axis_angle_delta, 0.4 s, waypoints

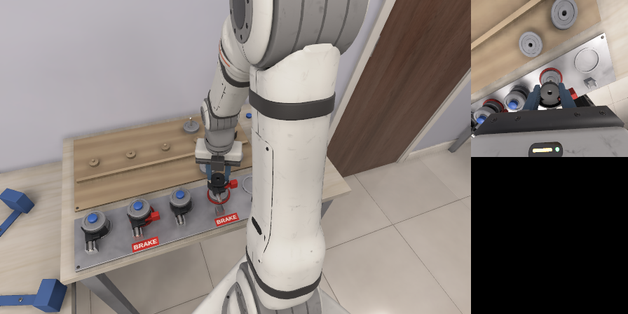R 361 -183 973, 0 0 -100, -78 -63 0, 36. Base. Camera 50 155 1594, 39 -52 -76, -74 -66 6

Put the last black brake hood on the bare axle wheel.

position: -0.3 -0.1 -1.6; rotation: -0.48 0.86 0.18 0.3; gripper: 2.6
base: 0.0 0.0 0.0
